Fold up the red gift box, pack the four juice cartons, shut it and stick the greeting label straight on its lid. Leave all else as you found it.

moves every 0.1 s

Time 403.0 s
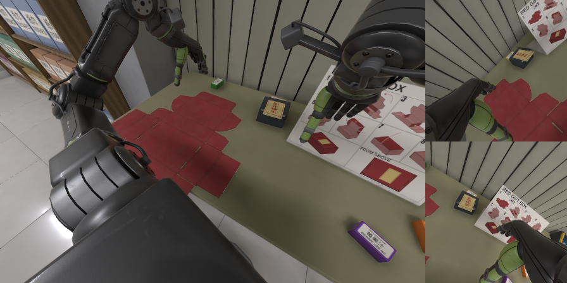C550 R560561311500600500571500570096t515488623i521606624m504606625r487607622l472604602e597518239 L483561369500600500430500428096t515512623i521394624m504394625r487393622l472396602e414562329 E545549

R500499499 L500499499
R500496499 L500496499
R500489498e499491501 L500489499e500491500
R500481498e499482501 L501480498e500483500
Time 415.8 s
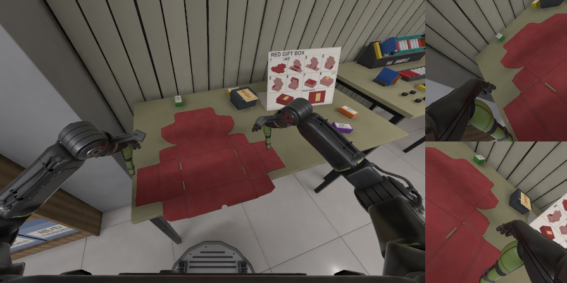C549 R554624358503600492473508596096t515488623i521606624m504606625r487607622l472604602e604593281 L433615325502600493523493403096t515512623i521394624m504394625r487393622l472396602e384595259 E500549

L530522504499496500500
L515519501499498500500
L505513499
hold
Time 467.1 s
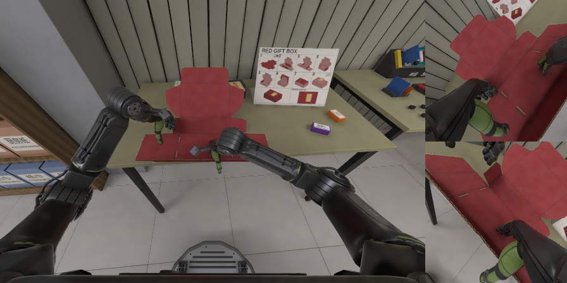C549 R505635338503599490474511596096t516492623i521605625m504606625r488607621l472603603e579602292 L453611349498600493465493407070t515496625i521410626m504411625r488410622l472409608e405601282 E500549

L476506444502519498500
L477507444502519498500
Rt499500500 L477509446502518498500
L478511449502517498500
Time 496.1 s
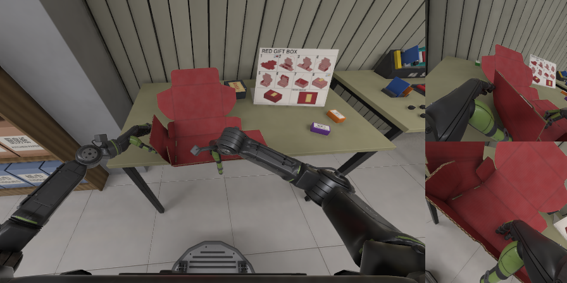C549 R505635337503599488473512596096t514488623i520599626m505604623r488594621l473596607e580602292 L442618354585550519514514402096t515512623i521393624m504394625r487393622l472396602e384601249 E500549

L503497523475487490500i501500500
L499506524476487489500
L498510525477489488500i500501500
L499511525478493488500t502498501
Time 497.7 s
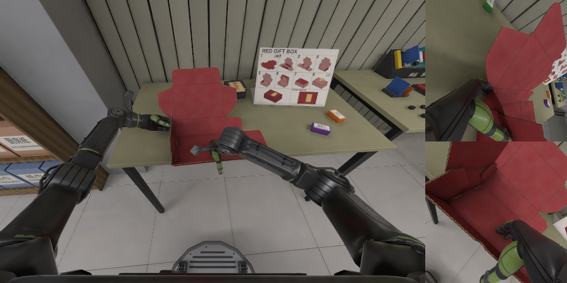C549 R505635337503599488474512596096t514488623i520599625m505604623r488594621l473596607e580602292 L454622378597517482496440420096t516513623i521394624m504394625r487393622l472396602e411594292 E500549

L501500500t502496501
hold
Lt500496501i501500500
hold
Lt499497501i501501500
Li500502501
R504515497t501510503i501496501m499494502 Lt499497501i500504501
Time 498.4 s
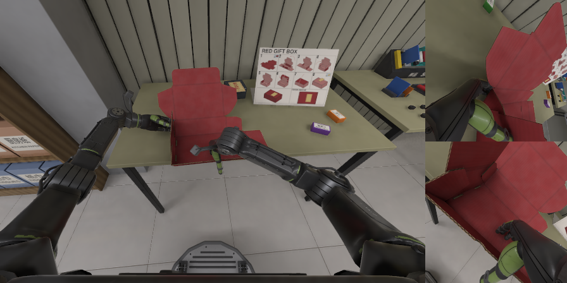C549 R505635337503599488474512596096t514488623i520599625m505604623r488594621l473596607e580602292 L453622378597517483496440420096t516512623i521395624m504394625r487393622l472396602e410594291 E500549

R504515498 Lt499496501i500505502
R504515499 Li500505501
R504515501494501498500 Li499504501
R503515502493501498500 Lt499496500i499504501
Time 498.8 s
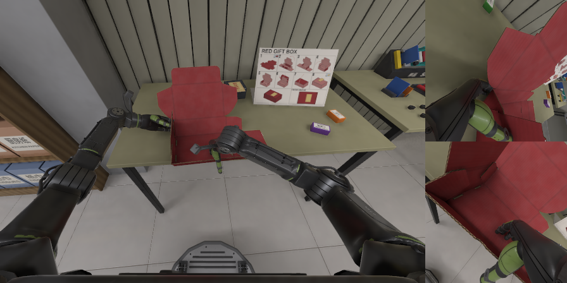C549 R505635338503599487473514595095t515490624i521597626m505604624r488594621l473596607e579602292 L453621378597517483496440420096t516511623i521400626m504394625r487393622l472396602e410594292 E500549

R503515503
R503515503 Lt499497500i500504501
R503515504495502497500 Li500502500
R503515504494502497500
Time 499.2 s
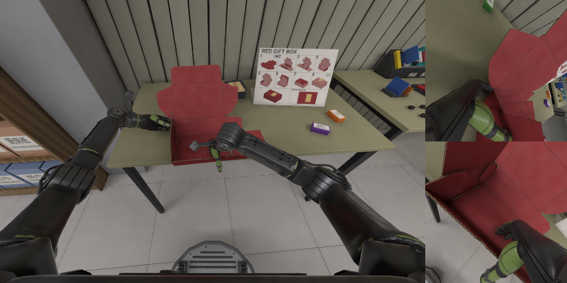C549 R505635339504599484474516595091t514490624i521594627m505600624r488594621l473596607e578601294 L453621378597517483496440420096t516509623i521403626m504394625r487393622l472396602e410594292 E500549

R504515504 Li500501500
R504515504495501498500 Lt498498500i500498500
R503514505 Li500493499
R503514505496502498500 Li500492498
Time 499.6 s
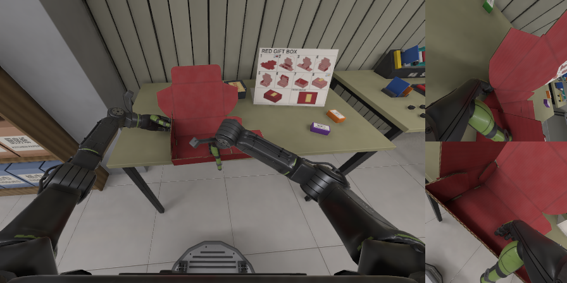C549 R504634341504598482473519594089t514491624i521592627m505597625r488594621l473596607e577600295 L453621378597517482496440420096t516509623i521398625m504394625r487393622l472396602e410594292 E500549

R503514505496502498500
R503514505 Li500498499
R503514505496501498500
R503513505 Li500495498
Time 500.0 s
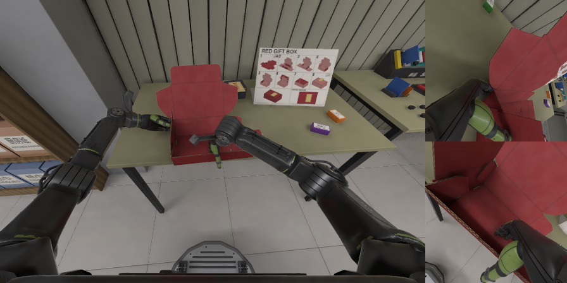C549 R504634342504598479473521594084t514493624i521590627m504595625r488594621l473596607e576599295 L453621378597517482496439421096t516509623i521398625m504394625r487393622l472396602e410594292 E500549

R503513505496502497500
R503514504 Li500494498
R503514504496501498500
R503514504 Li500497499
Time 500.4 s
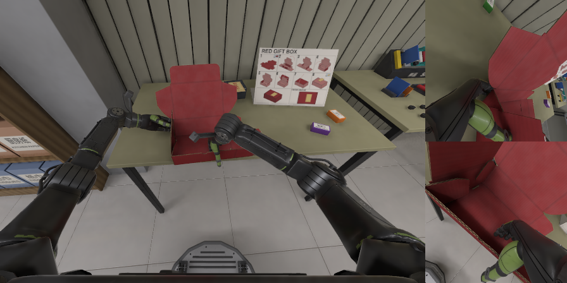C549 R504634344504597478473523594082t514493624i522588627m504594625r488594621l473596607e575599296 L453621378597517482496439421096t516508623i521393624m504394625r487393622l472396602e410594292 E500549

R503514503 Lt497499500
R503513502497502497500 Li500501500
hold
Li500501500
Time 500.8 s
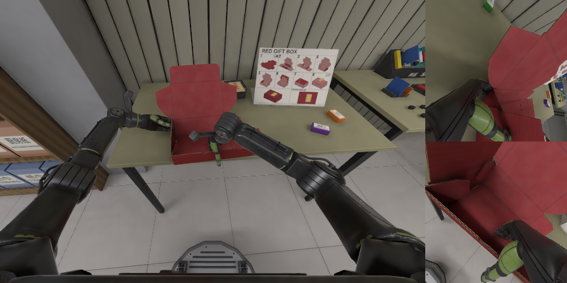C549 R504634344504597477473523594082t514494624i522588627m504593625r488594621l473596607e574598297 L453621378597517482496439421096t516508623i521394624m504394625r487393622l472396602e410593292 E500549

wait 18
Lt497500500
hold
hold
hold
Lt497499500
hold
hold
hold
hold
hold
R504512501
R504511501
R503509501
R503507501
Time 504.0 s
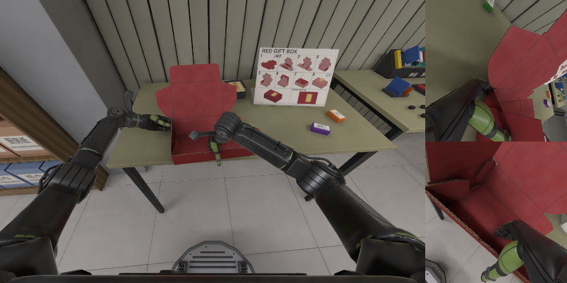C549 R504634344505597477474524593082t514494625i522589627m504594625r488594621l473596607e574598296 L453621378597517482496439421096t516509623i521394624m504394625r487393622l472396602e410593292 E500549

R503507501
R503506502
R502506502
R502507502
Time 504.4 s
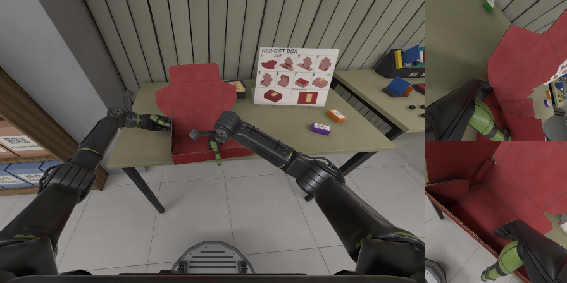C549 R504634344505597476474524593083t514495625i521591627m504595625r488594621l473596607e574598296 L453621378597517482496439421096t516509623i521394624m504394625r487393622l472396602e410593291 E500549

hold
R502507501
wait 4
R502508501
R502509501
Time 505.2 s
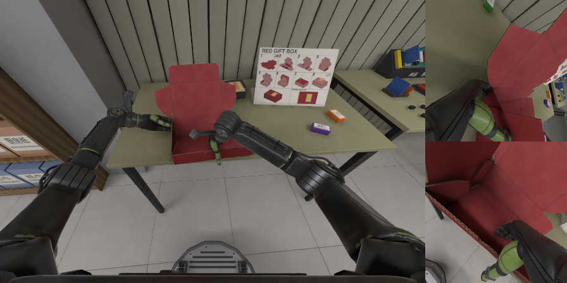C549 R504634345505597476474524593083t514495625i521591627m504595625r488594621l473596607e574598297 L453621378597517482496439421096t516508623i521394624m504394625r487393622l472396602e410593291 E500549

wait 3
R502510500t501505501i499503499
Rt501506501i499502499m500503500
Rt501507502
hold
